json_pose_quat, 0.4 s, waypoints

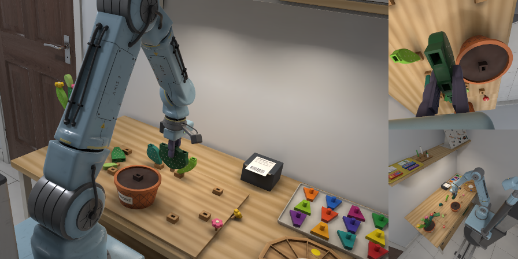R 458 22 943, 0 0 -100, -100 0 0, 17. Camera -291 -461 1439, 79 44 -42, 52 -85 10
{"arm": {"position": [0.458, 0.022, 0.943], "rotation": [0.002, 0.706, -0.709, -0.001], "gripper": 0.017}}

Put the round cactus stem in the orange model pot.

{"arm": {"position": [0.400, 0.086, 0.952], "rotation": [0.002, 0.706, -0.708, -0.003], "gripper": 0.000}}
